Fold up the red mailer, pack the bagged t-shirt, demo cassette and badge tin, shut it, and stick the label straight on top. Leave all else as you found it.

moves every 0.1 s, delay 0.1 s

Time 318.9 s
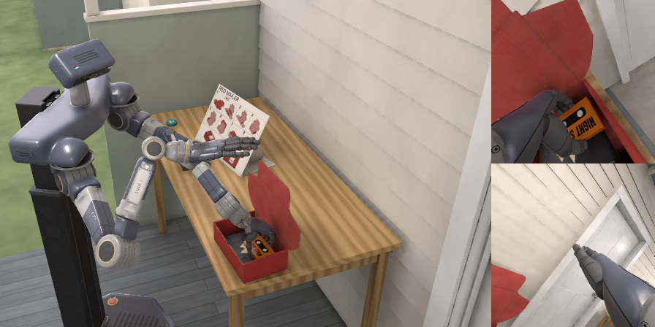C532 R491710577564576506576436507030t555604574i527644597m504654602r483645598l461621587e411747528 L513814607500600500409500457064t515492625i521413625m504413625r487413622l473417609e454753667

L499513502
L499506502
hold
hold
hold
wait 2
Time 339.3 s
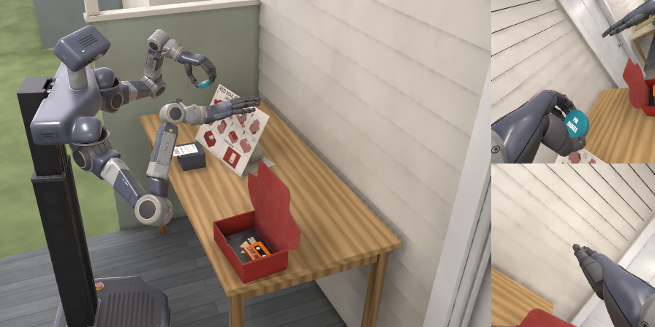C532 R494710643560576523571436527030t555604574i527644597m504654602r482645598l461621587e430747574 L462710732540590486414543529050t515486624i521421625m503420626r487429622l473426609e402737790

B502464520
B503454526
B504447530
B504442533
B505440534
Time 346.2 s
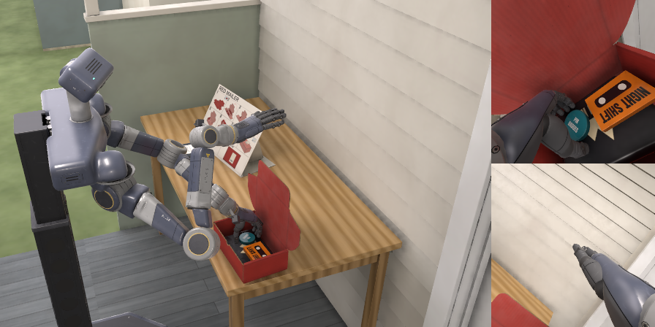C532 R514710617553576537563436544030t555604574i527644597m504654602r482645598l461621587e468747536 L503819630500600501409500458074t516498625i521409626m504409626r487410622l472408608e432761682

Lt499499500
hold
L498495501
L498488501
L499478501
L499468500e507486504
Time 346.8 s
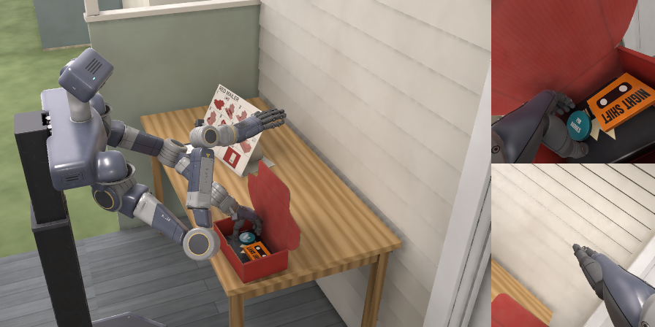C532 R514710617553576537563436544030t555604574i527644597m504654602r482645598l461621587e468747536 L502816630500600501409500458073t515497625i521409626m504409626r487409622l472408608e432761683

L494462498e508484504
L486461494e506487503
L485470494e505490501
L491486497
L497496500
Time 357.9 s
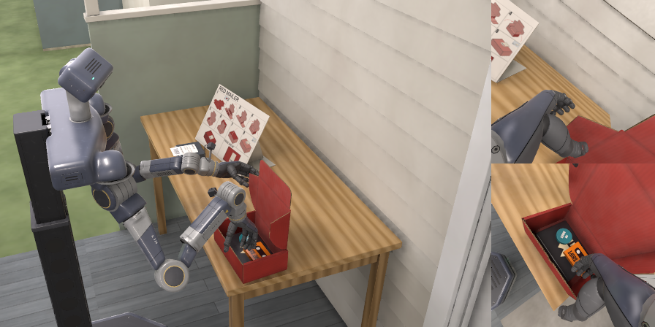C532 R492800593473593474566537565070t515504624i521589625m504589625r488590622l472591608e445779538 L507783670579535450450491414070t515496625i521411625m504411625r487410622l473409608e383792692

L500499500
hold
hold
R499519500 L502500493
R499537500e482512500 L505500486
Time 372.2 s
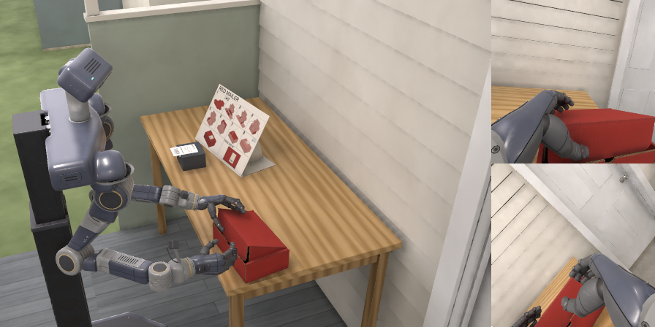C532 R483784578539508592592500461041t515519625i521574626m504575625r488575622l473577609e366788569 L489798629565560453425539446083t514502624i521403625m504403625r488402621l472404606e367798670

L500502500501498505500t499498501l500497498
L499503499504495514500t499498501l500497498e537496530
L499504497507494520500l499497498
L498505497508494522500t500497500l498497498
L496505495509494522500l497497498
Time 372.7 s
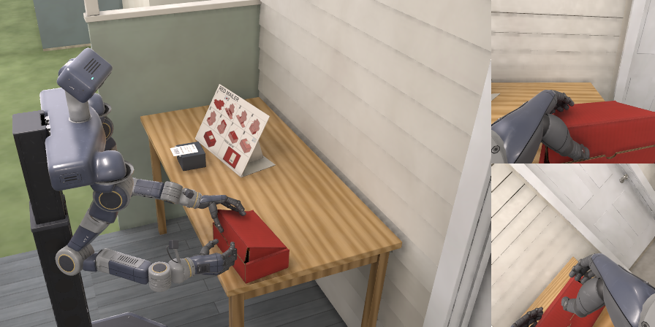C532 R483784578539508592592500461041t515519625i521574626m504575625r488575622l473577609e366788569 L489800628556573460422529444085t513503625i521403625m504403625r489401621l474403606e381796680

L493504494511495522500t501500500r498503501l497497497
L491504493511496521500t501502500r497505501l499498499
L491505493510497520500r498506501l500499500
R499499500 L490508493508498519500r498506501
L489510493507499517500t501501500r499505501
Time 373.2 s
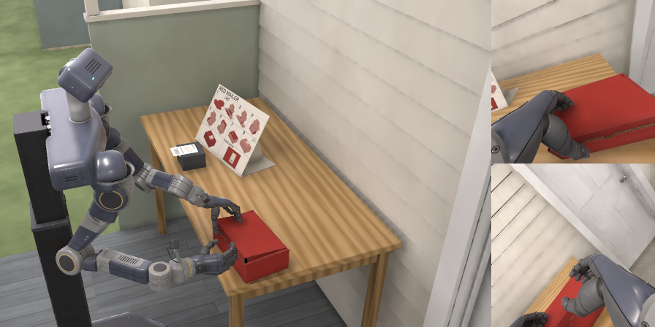C532 R483784578539508592592500461041t515519625i521574626m504575625r488575622l473577609e366788569 L484803626525595481420509441085t514502625i521403625m504403625r487401621l472403606e408786679

L490508494505500512500m500501500
L495503497502500506500r501499500
L497502500m500505501r501498499
Lr501497499
Lm500507501
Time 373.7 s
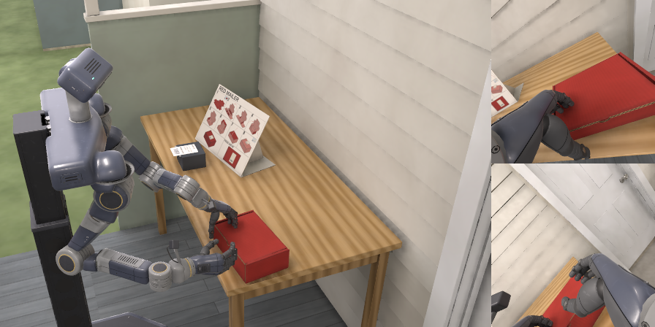C532 R483784578539508592592500461041t515519625i521574626m504575625r488575622l473577609e366788569 L481806624507599489420499441087t515503625i521403625m505399625r487404622l472402606e415782675

L499493500r500499500
L499477500m499508501e511491500
L500463501m499501500e517486499
L499460501m500498500e518485497
L499469501m500497500e514488497
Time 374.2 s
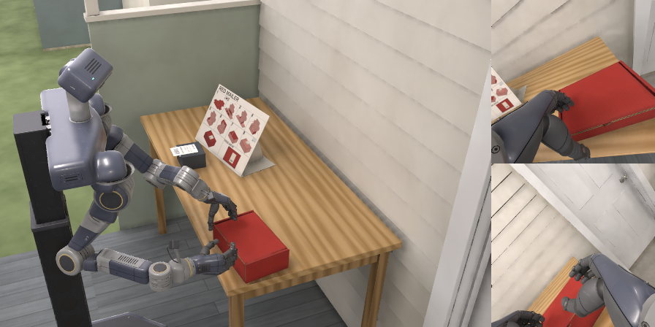C532 R483784578539508592592500461041t515519625i521574626m504575625r488575622l473577609e366788569 L480795624507599489420499440084t515503625i521403625m504406625r487403621l472402606e419779674

L499485500
hold
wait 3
L499499501
L499499502
hold
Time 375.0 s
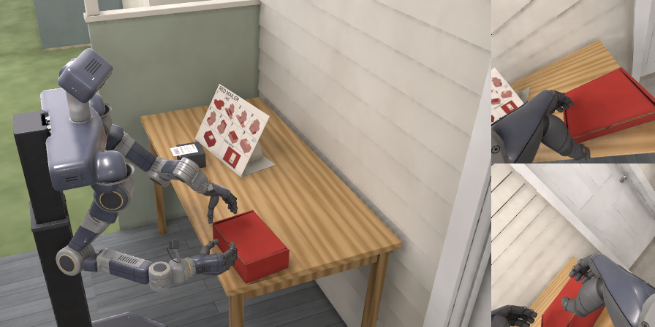C532 R483784578539508592592500461041t515519625i521574626m504575625r488575622l473577609e366788569 L480789624507599489420499440085t515503625i521403625m504403626r487403621l472402606e422776674

L499499501
hold
hold
B498503500
B493510500
B486519500
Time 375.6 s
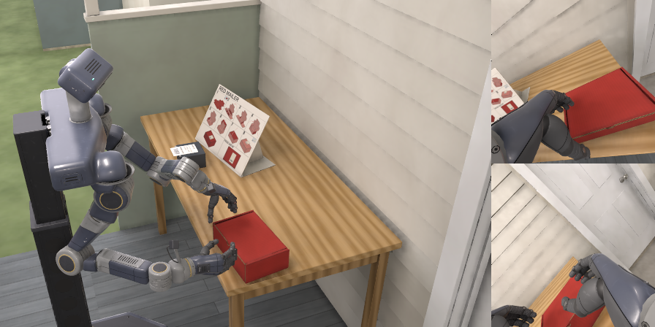C532 R482785578539508592592501461041t515519625i521574626m504575625r488575622l473577609e366788569 L480789624506599489420499440085t515503625i521403625m504403626r487403621l472402606e422776674

L496498503500500499500 B478528500
B472537501
B467543501
B464547501
B463549500
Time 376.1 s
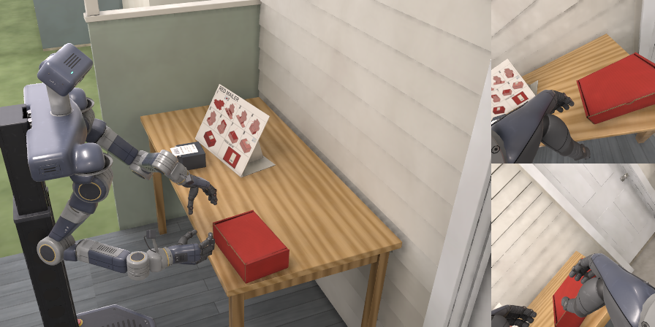C532 R462784592538508592592500461041t515519625i521574626m504575625r488575622l473577609e348787580 L459789638507599489420499440085t515503625i521403625m504403626r487403621l472402606e404776686

B463549500
B465547501
B468542501
B473536500
B478528500
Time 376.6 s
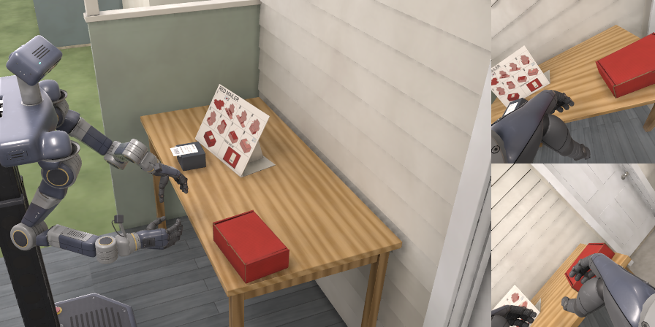C532 R435784610538508592592500462041t515519625i521574626m504575625r488575622l473577609e321788598 L432789656507599489420499440085t515503625i521403625m504403626r487403621l472402606e377776704

B485519500
B493509500
hold
hold
hold
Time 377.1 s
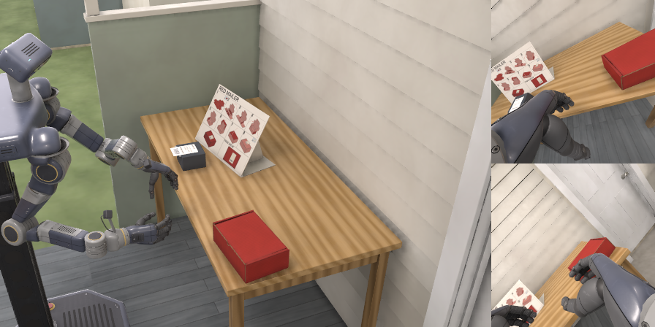C532 R428784614538508592592500461041t515519625i521574626m504575625r488575622l473577609e311788604 L425789660507599489420499440085t515503625i521403625m504403626r487403621l472402606e367776710

hold
hold
L494503523504501494500t500495500i500506500m500505500r500507500l500503501
L491508545508502488500t500489500i500512500m500511500r500513500l500508503
L489510554509503486500i500512500m500512500r500513500e455525538
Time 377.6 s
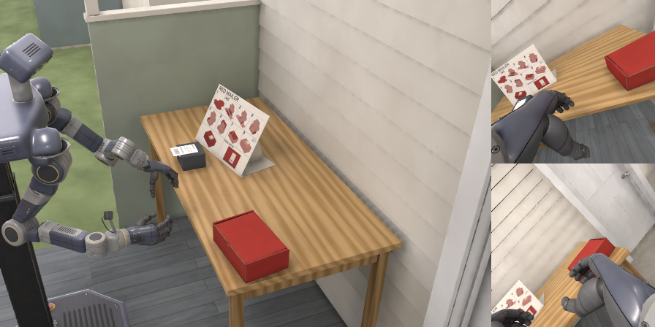C532 R428784614538508592592500462041t515519625i521574626m504575625r488575622l473577609e311788604 L425790667513599493419507441079t515501625i521407625m504406626r487407621l472404606e365777713

L488510553509503487500t500490500i500512500m500512500r500512500l500511502e448523534
L489509548509503488500t500490500i500512500m500512500r500512500l500515501e440524521
L490509543508503488500t500491500i500512500m500512500r500512500l500513500e428528499
L491507536507502490500t500491500i500505500m500506500r500505500l500505500e429526479
L493505526505501493500t500491500i500504500m500505500r500504500l500505500e443519467
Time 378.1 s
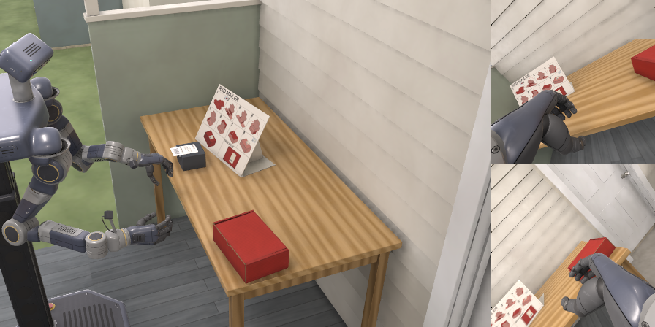C532 R428784614538508592592500462041t515519625i521574626m504575625r488575622l473577609e311788604 L420795694536593506421534449043t515485625i521427625m504426626r487427621l472423609e333792726

L496503520504501494500t500490498i500507499m500504499e452513454
L498501517503501494500t500498500i500502500m500502500e455507433
L497502518503500494500t500491498i500504499m500503499e461499425
L494506521504501494500t500501500i500498500m500499500e468491435
L493507532506501492500t500501500m500499500e472487449
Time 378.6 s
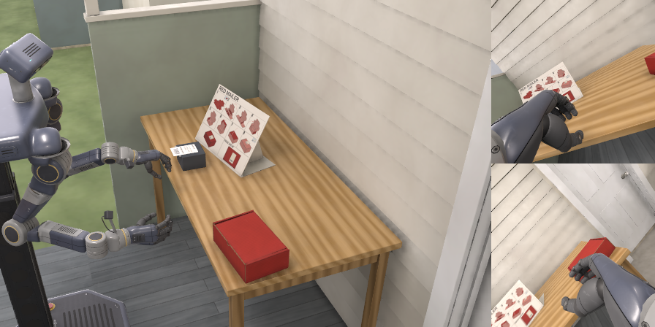C532 R428784614538508592592500462041t515519625i521574626m504575625r488575622l473577609e311788604 L419796704546588511424545453030t515476624i521431625m504430625r487429621l472427609e306798697

L491509541508502489500e476487466
L491510543508502488500
L491509542508502488500
L492507539507502489500
L493505533506501491500
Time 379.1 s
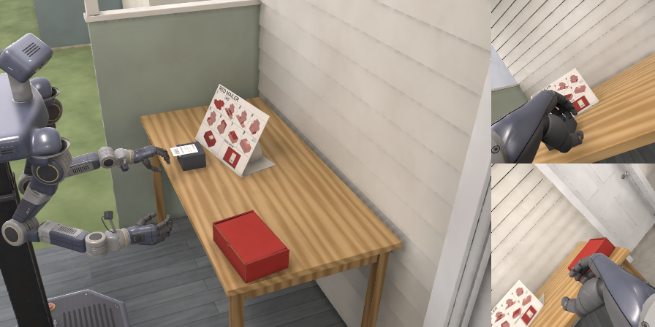C532 R428784614538508592592500462041t515519625i521574626m504575625r488575622l473577609e311788604 L416801725562576520433564463032t515476624i521430625m504429625r487429621l472427609e294793682

L494504527505501493500
L495504525504501494500
L495504524504500494500
L494504525504500494500
L494505526504501494500
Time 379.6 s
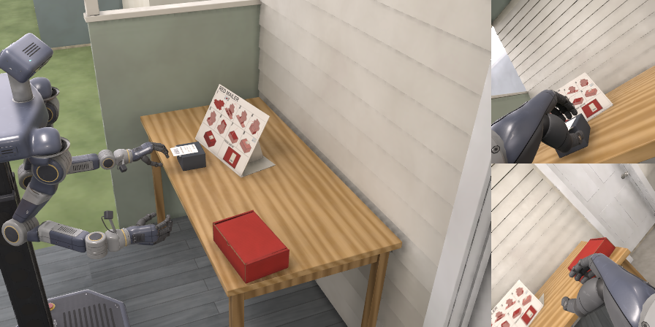C532 R428784614538508592592500462041t515519625i521574626m504575625r488575622l473577609e312788604 L414803740572564525442576471032t515476624i521430625m504429625r487429621l472427609e289794695

L495505526505501493500
L495505527505501493500e500500519
L494506533506502492500
L493508541508502489500
L493508537507502490500
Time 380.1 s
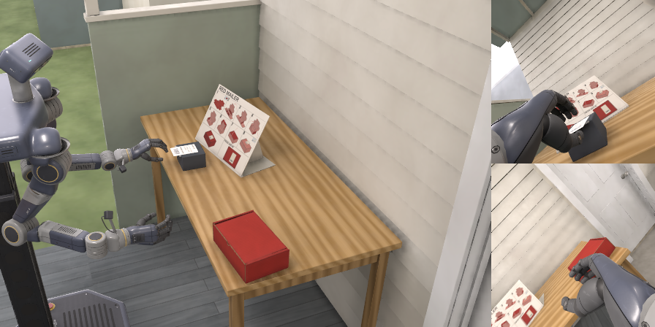C532 R428784614538508592592500462041t515519625i521574626m504575625r488575622l473577609e311788604 L411806759582549528454587482032t515476624i521430625m504429625r487429621l472427609e287793709

L496504519503501495500
hold
hold
hold
hold
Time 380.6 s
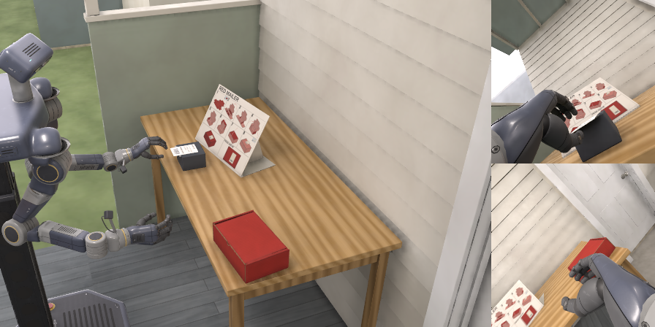C532 R428784614538508592592500462041t515519625i521574626m504575625r488575622l473577609e311788604 L410808766586542529460591487032t515476624i521430625m504429625r487429621l472427609e291794713

hold
L499499499
L499499498
hold
hold
L508502504
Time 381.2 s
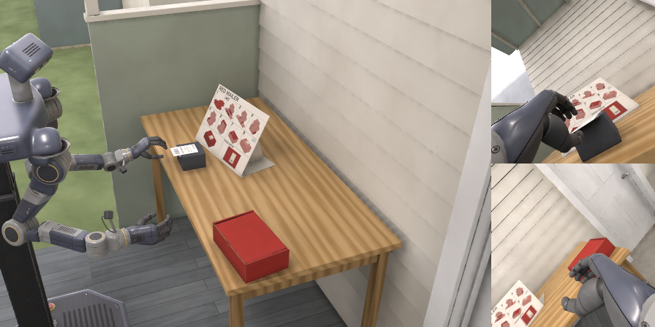C532 R428784614538508592592500462041t515519625i521574626m504575625r488575622l473577609e311788604 L410807766586542529460591487032t515476624i521430625m504429625r487429621l472427609e290794713

L516504509
L517505507
L515504505
L513503505
L512503504
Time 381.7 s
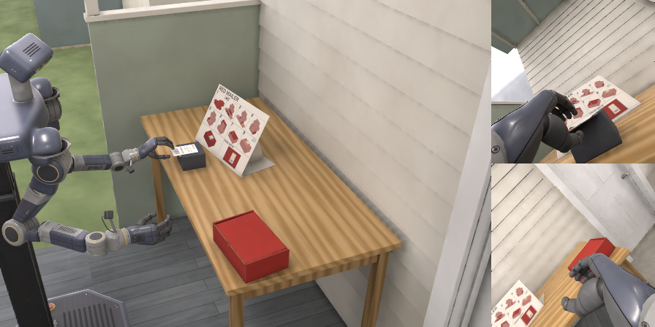C532 R428784614538508592592500462041t515519625i521574626m504575625r488575622l473577609e311788604 L418810769586543529460591487032t515476624i521430625m504429625r487429621l472427609e299796714

L507502503
hold
hold
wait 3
Lt500496500i500503500m500505500r500505500l500505500
hold
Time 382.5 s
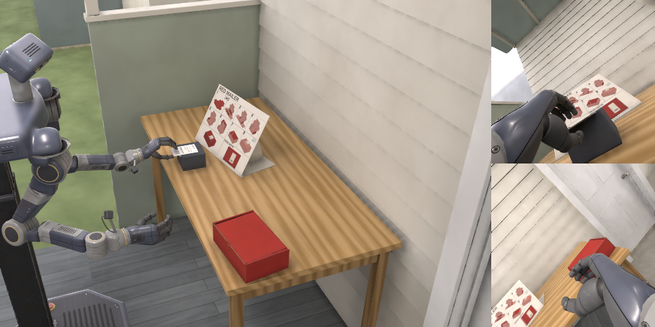C532 R428784614538508592592500462041t515519625i521574626m504575625r488575622l473577609e311788604 L421811771586542529460591487032t515476624i521430625m504429625r487429621l472427609e302796716

Lt500496500i500503500m500505500r500505500l500505500
Lt500497500i500503500m500505500r500505500l500505500
Lt500497500i500503500m500505500r500505500l500505500
Lt500497500i500503500m500505500r500505500l500505500
Lt500497500i500503500m500505500r500505500l500505500
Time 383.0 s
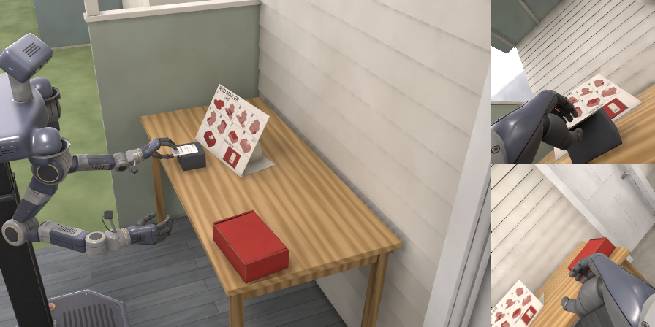C532 R428784614538508592592500462041t515519625i521574626m504575625r488575622l473577609e311788604 L421811771586542529460591487020t515471624i521435625m504437625r487437622l472435609e302796716

Lt500497500i500503500m500505500r500505500l500505500
Lt500496500i500503500m500505500r500505500l500505500
Lt500496500i500504500m500505500r500505500l500505500
Lt500496500m500505500r500505500l500505500
Lt500496500i500504500m500505500r500504500
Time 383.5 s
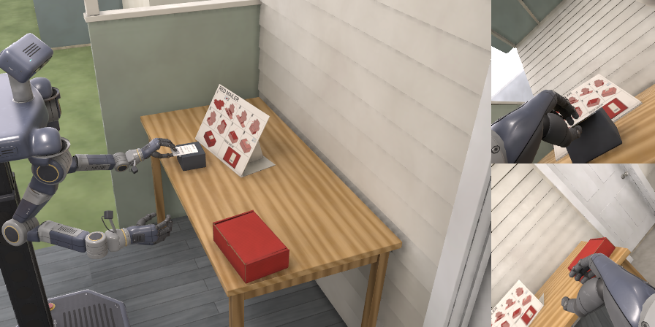C532 R428784614538508592592500462041t515519625i521574626m504575625r488575622l473577609e311788604 L421811771586542529460591487009t515466624i521439625m504445625r487445622l472443609e302796716

Lt499496500i500504500m500501499
Lt499496500i500504500m500500499
Lt500501500i500504500
Li500504500
Li500504500
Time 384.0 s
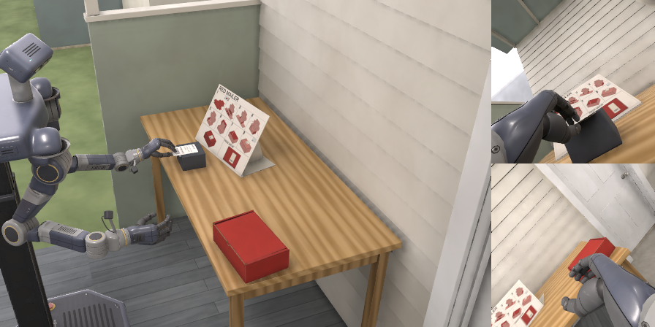C532 R428784614538508592592500462041t515519625i521574626m504575625r488575622l473577609e311788604 L421811771586542529460591487002t515462625i521445625m504446625r487449622l472447609e302796716

Lt500492498i500501499m500502499r500501499l500502500
Lt501485496i500504498m500503499r500502499
Lt502481493i499506496m500504498
Lt502484494i499508496m501505497r501503499
Lm501506497l500501500
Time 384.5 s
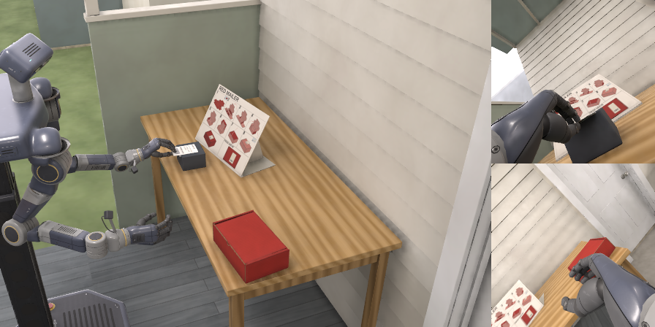C532 R428784614538508592592500462041t515519625i521574626m504575625r488575622l473577609e311788604 L421811771586542529460591487000t515459624i521447625m504447625r487449622l472448609e302796716

Lt501486495i500508497r501504498
hold
hold
hold
hold
hold
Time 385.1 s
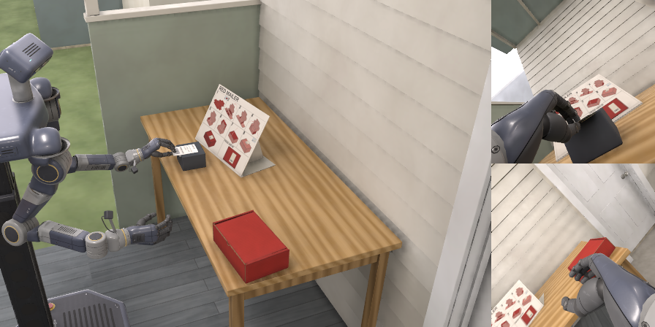C532 R428784614538508592592500462041t515519625i521574626m504575625r488575622l473577609e311788604 L421811771586542530460591487000t515459624i521447624m505447625r487449621l472449609e302796716

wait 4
L500496499
L500489499
L499484499
L499482499
L499481499t502486495r500501500
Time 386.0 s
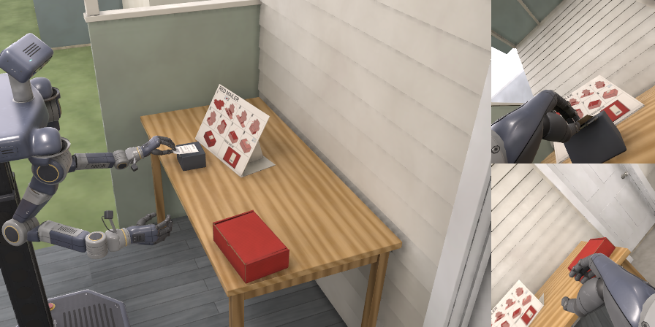C532 R428784614538508592592500462041t515519625i521574626m504575625r488575622l473577609e311788604 L421808771586542529460591487000t515459624i521448624m505448625r488450621l472449609e301796717

L499482499
L499483500
L499483500
L499482500
L499482500
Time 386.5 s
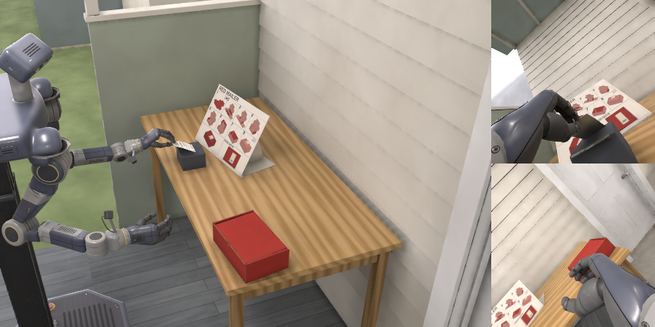C532 R428784614538508592592500462041t515519625i521574626m504575625r488575622l473577609e311788604 L421797770586543529460590486000t515458624i521447625m505448625r488452620l472449609e298795719

L499482499
L499480499
L499477499
L499472499
L499476499
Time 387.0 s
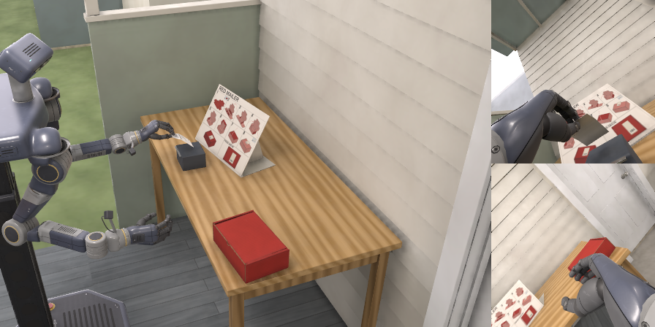C532 R428784614538508592592500462041t515519625i521574626m504575625r488575622l473577609e311788604 L421788771586543529460590486000t515458624i521447625m505448625r488452620l472449609e296793722

L499488500
hold
hold
hold
L499485499
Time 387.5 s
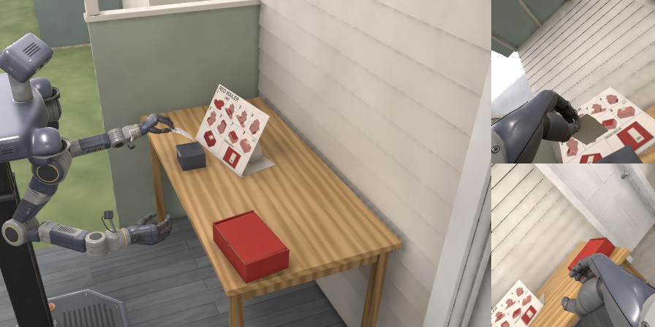C532 R428784614538508592592500462041t515519625i521574626m504575625r488575622l473577609e311788604 L421781771586543529460591486000t515458624i521447625m505448625r488452620l472449609e295792725

L499470499
L499465499
L499468499
L499480499
hold
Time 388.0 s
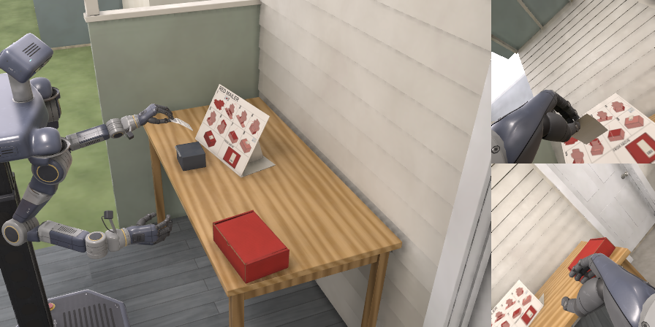C532 R428784614538508592592500462041t515519625i521574626m504575625r488575622l473577609e311788604 L421769771586543529460591487000t515458624i521447625m505448625r488452620l472449609e294789733

hold
hold
B502497498
B506488493
B511475485
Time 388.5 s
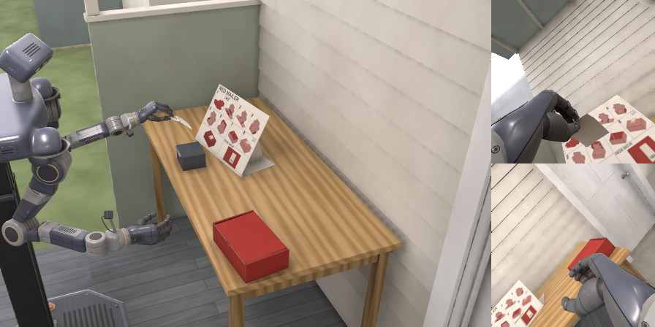C532 R428784614538508592592500461041t515519625i521574626m504575625r488575622l473577609e312788604 L421766770586542529460591487000t515458624i521447625m505448625r488452620l472449609e295789733

B515464478
Lt502487495i499507498m500506497 B519454473
B522448469
B523445467
B523446467
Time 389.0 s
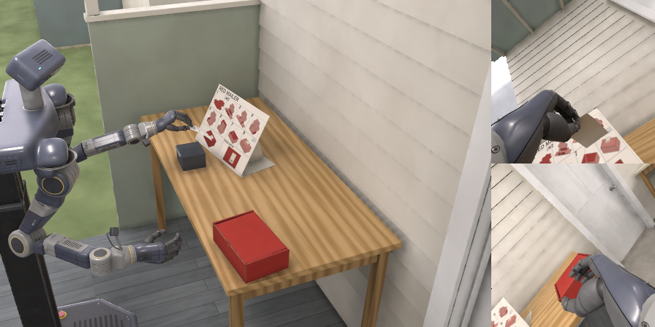C532 R440784586546508588588500453041t515519625i521574626m504575625r488575622l473577609e324788587 L447766743588542522459591490000t516458624i521447625m504448625r488452620l472449609e318789717

B521450470
B518458474
B514467479
B509478486
B504490494
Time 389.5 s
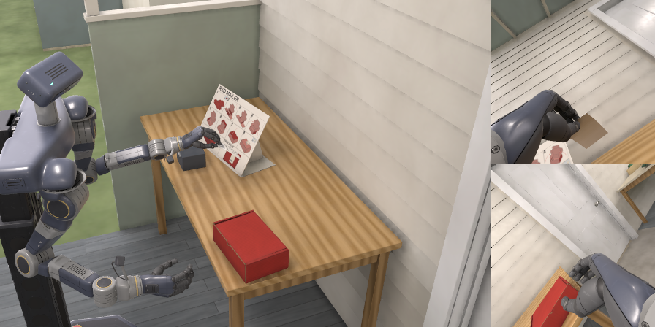C532 R452785552556508583583501444041t515519625i521574626m504575625r488575622l473577609e335788566 L476765706590542512458591495000t516458624i521447625m504448625r488452620l472449609e344789696

hold
hold
hold
hold
hold
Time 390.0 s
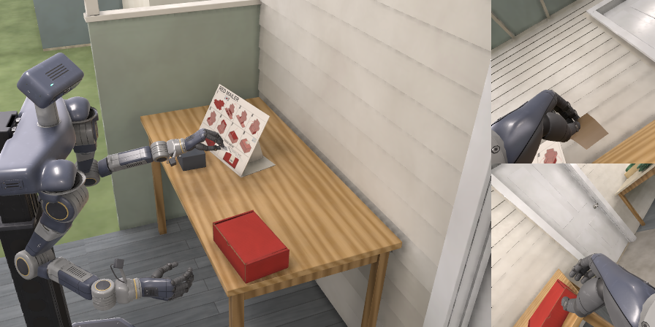C532 R452784550556508582582500443041t515519625i521574626m504575625r488575622l473577609e336788564 L477766704590542511458591495000t516458624i521447625m504448625r488452620l472449609e346789694

hold
hold
hold
R499501500 L499501500
R499508499e500508500 L499507499e500508500
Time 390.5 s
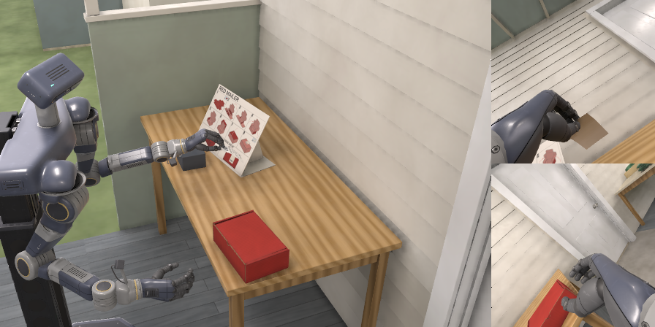C532 R452784549556508582582500443041t515519625i521574626m504575625r488575622l473577609e336788563 L478766704590542511458591495000t516458624i521447625m504448625r488452620l472449609e346789693

R499516499e500517500 L499516499e500517500
R499522499e500521500 L499521500e500522499
R499523500e500521500 L499523500e500521498
R499523500e500520500 L499523500e500521499
R499518499e500520500 L499518499e500520501
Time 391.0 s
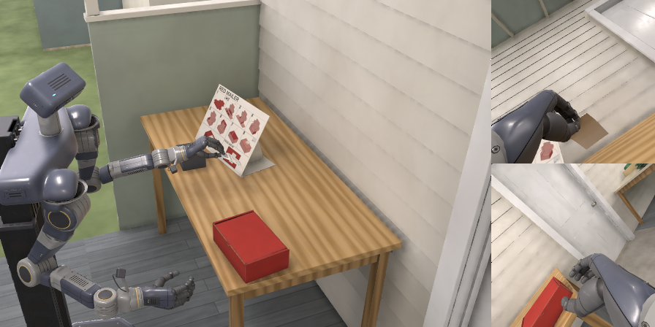C532 R452794549556508582582500443041t515519625i521574626m504575625r488575622l473577609e336796564 L478775704590542511458591495000t516458624i521447625m504448625r488452620l472449609e346797693

R499510499e500517500 L499509499e501515504
hold
hold
hold
hold
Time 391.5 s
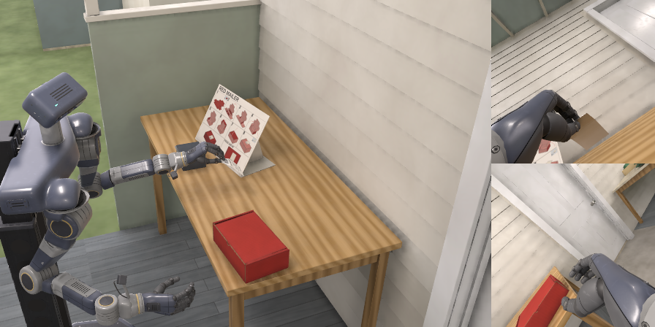C532 R452799549556508582582500443041t515519625i521574626m504575625r488575622l473577609e336803564 L478780704590542511458591495000t516458624i521447625m504448625r488452620l472449609e346803694

hold
L495486481500494500500t501487495i499508496m500505498
L491474464500488500500
L490479463500489500500
L492491470500494500500
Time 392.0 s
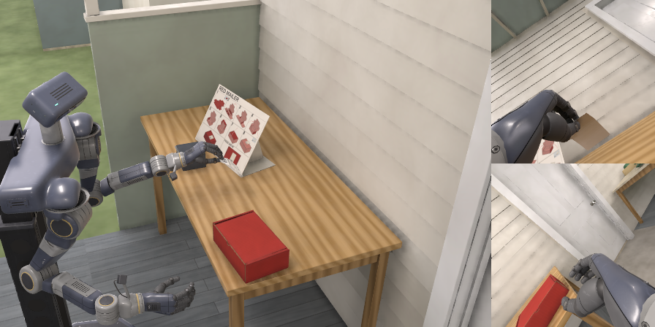C532 R452799550556509582582500443041t515519625i521574626m504575625r488575622l473577609e336803564 L476776699589542516458591492000t515458624i521447625m504448625r488452620l472449609e349809681

L494496475500496500500
L495497477500496500500e499502478
L496497472500496500500
L497500465500496500500
L499501461501496500500
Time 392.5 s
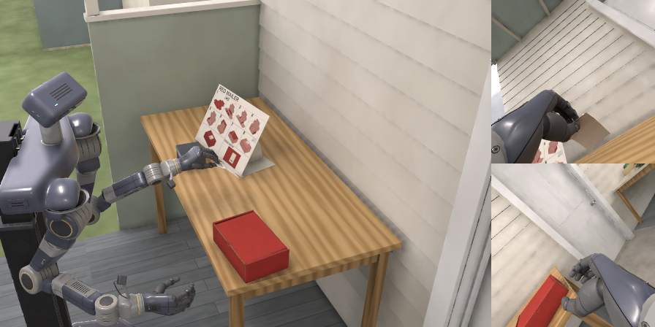C532 R452799549556508582582500443041t515519625i521574626m504575625r488575622l473577609e336803564 L473772683586543527459590487000t515458624i520447625m504448625r488452620l472449609e350812664

L503502455501496500500
L508505448500495500500
L513506446500495500500
L517507447500496500500
L522508449500496500500
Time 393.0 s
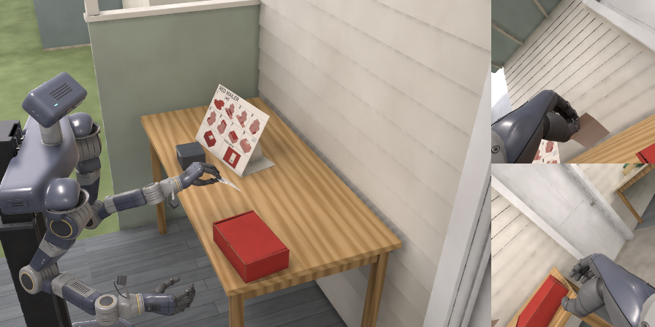C532 R452799549556508582582500443041t515519625i521574626m504575625r488575622l473577609e336803564 L476774656583543536461591483000t515458624i520447625m504448625r488452620l472449609e357813656

L526509451500496500500
L529509453500497500500
L531509456500497500500
L534509458500497500500
L535509460500498500500
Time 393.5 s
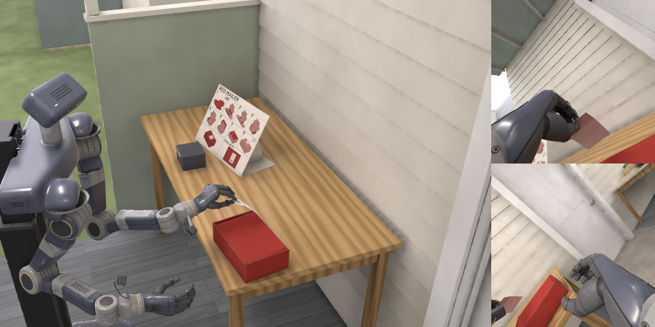C532 R452799549557508582582500443041t515519625i521574626m504575625r488575622l473577609e336803564 L491779629580542542462591480000t515458624i520447625m504448625r488452620l472449609e372808633

L525506473500499500500e524482477
L509502490
hold
L498500502
hold
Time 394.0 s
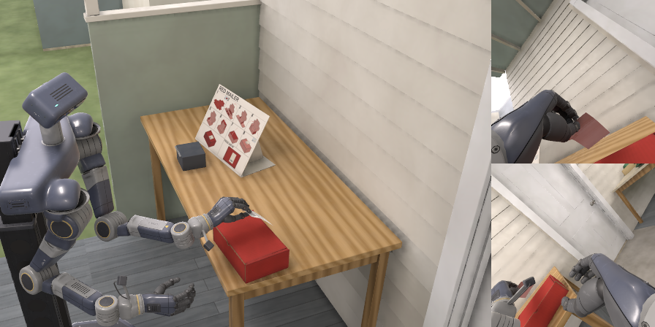C532 R452799549556508582582500443041t515519625i521574626m504575625r488575622l473577609e336803564 L501782617579542544463591480000t515458624i520447625m504448625r488452620l472449609e381801624

L498505500
L497512499
L496515498
L495515498
L496513499t501488495m501506496
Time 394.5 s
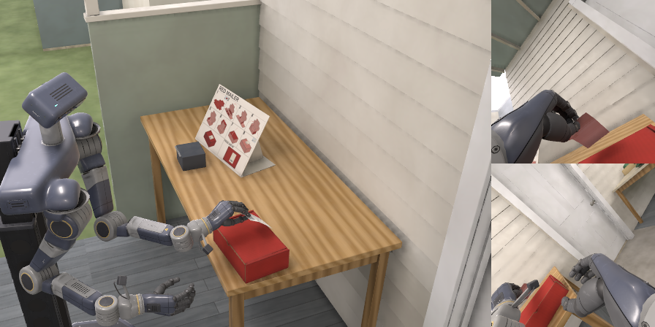C532 R452799549556508582582500443041t515519625i521574626m504575625r488575622l473577609e336803564 L501786616579542544463591480000t515458624i520447625m504448625r488452620l472449609e381801625

L497511499
L496509499
L494508498
L493507498
L494507498
